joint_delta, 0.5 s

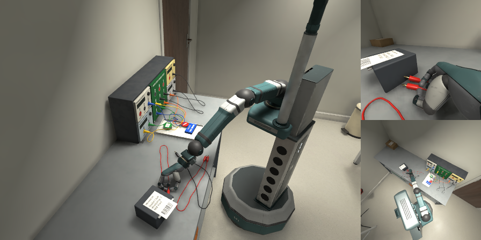R joints -84 75 49 1 59, 113 844 -1, -46 54 -71, 76 66 1, 0, tips 18 34 107, 19 56 108, 6 44 72. Torso joints 620. Base. Camera -386 1242 857, 59 -56 -58, -69 -72 0

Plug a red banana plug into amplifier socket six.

R505443561500503499t501510495i502489494m500500495 B500500500
